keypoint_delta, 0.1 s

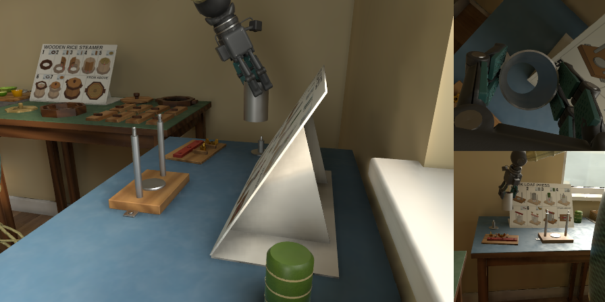R 77 118 885, 48 87 9, 19 0 -98, 65. Base. Camera 329, 0 32 95, 100 0 0

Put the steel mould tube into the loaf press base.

R471495445482501506505500533 B500500500
